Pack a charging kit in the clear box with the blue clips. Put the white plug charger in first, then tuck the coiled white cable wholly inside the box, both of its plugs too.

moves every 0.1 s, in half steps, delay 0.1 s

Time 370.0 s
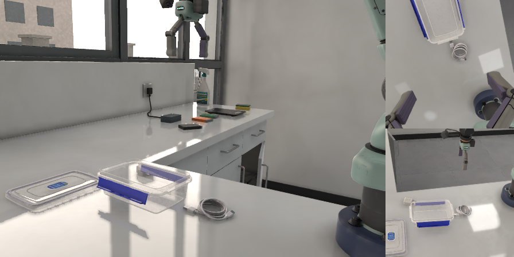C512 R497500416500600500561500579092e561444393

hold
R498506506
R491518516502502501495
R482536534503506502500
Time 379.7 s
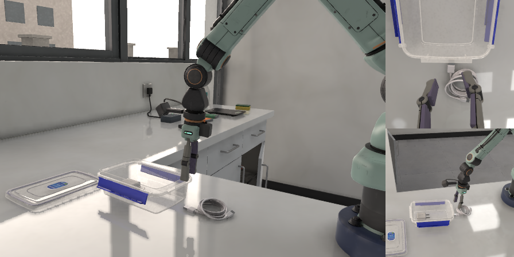C512 R501559414494600504533498594033e542457395

R556510462493488490500
R534506478
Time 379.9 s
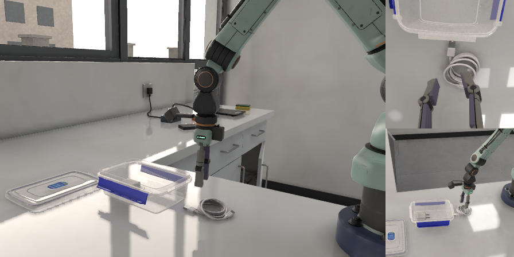C512 R507561410498600502529499596032e544455394

hold
hold
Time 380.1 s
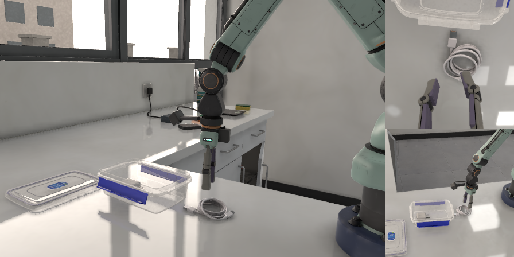C512 R510561408500600500527500596032e545454393

hold
hold
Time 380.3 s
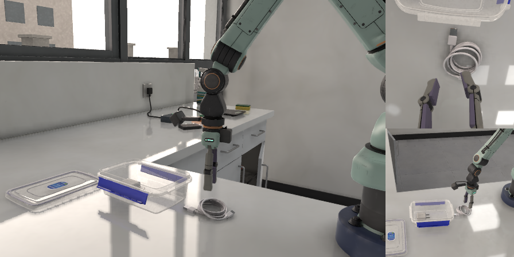C512 R511561408500600500526500596032e545454393

R498514499500502500503
R498530499500502500505
R497554500
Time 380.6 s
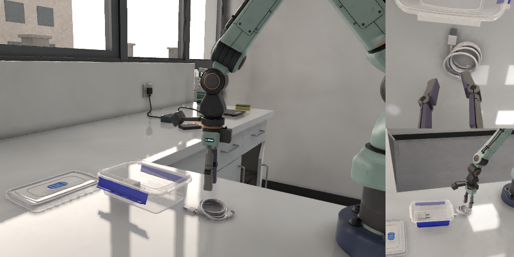C512 R511561408500600500527500596032e545454393

R497570500500502500500
R499574502500502500500
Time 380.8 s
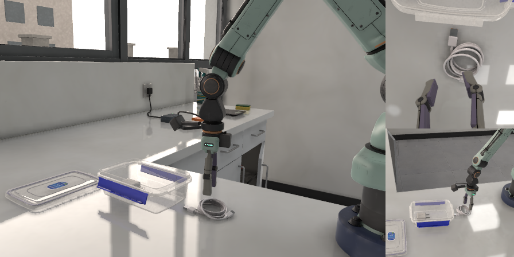C512 R510565408500600500527500596037e543456394

R500570500
R500556500
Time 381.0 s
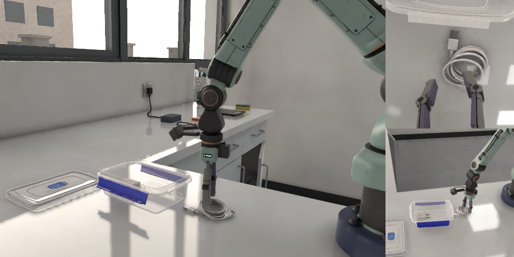C512 R510570408500600500528500596037e539460395

R500542500
R500526500
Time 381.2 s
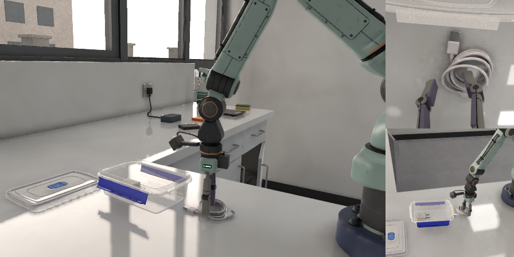C512 R510575408500600500528500596037e536464396

hold
hold
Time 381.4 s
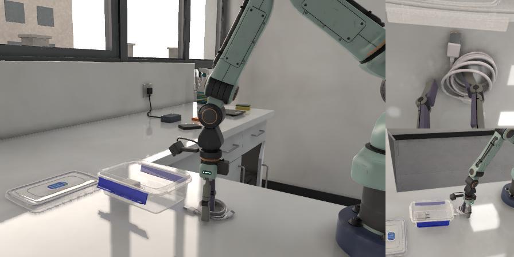C512 R510578408500600500528500596037e534465396

hold
hold
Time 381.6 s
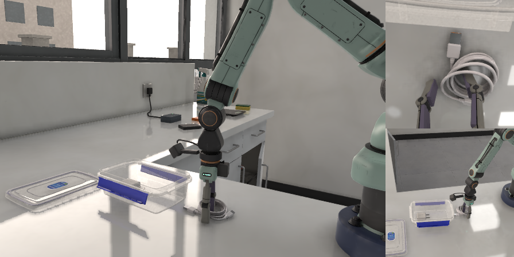C512 R510579408500600500528500596037e534466396

R500500500500500500463
hold
hold
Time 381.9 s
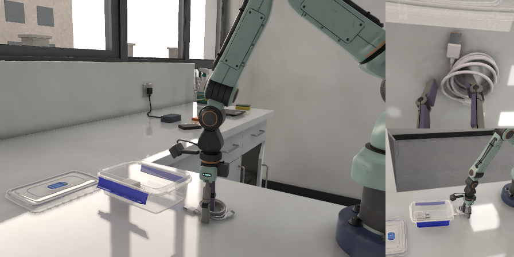C512 R510579408500600500528500596037e534466396

hold
hold
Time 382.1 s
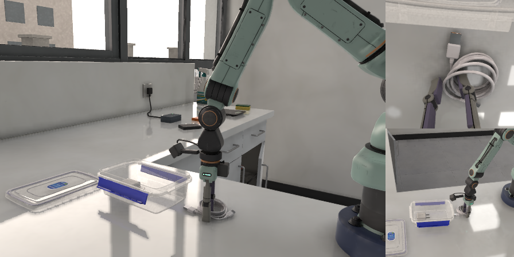C512 R510579408500600500528500596013e534466396

hold
R500492500
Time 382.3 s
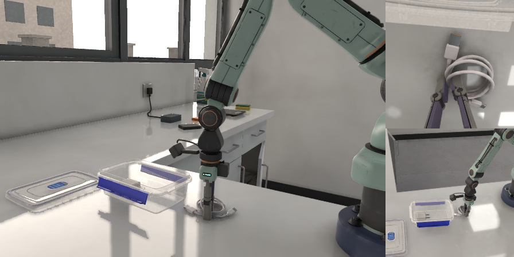C512 R510579408500600500528500596006e534466396

R500478500
R499454502
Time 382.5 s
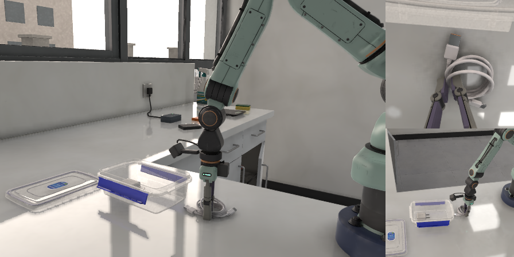C512 R510578408500600500528500596006e535465396

R496426502500502500500
R492404504500504500500
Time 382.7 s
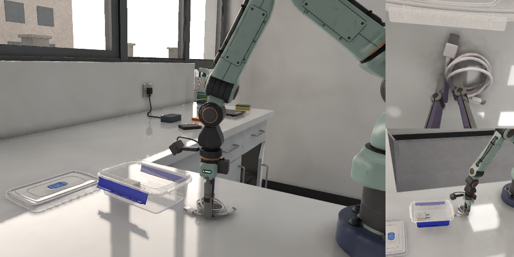C512 R510576408500600500528500596006e535464396

R485390506500508500500
R480386510500512500500
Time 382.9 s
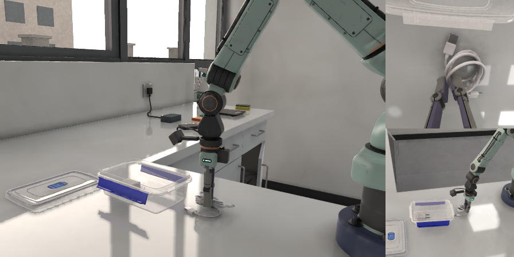C512 R510570408500600500529500596006e539460395

R472388514500514500500
R471404516500516500500
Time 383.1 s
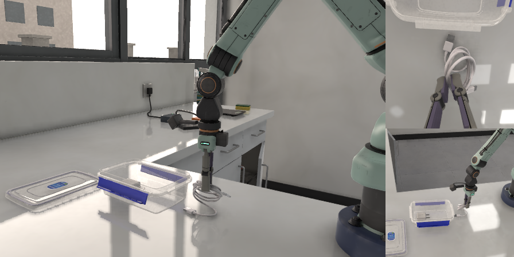C512 R508561408500600500531500595006e544455394

R472424514500514500500
R480450510500510500500
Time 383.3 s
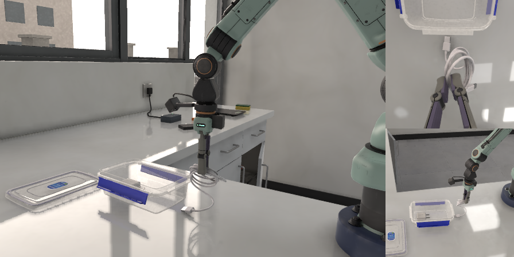C512 R506553410500600500535500594006e548452393

R488472506
hold
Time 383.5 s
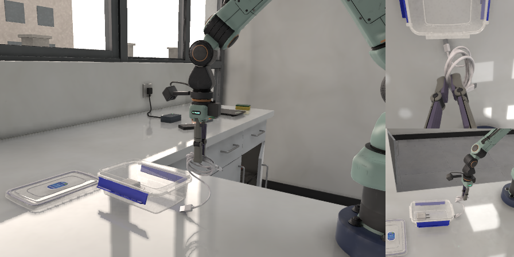C512 R504548411500600500538500592006e550450393

hold
hold
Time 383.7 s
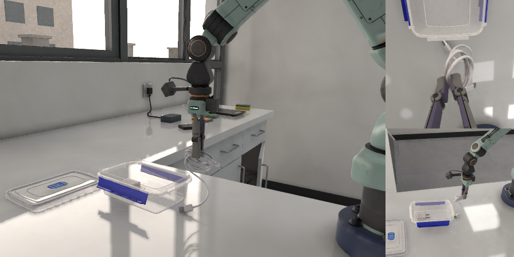C512 R504546411500600500539500592006e551450393

hold
hold
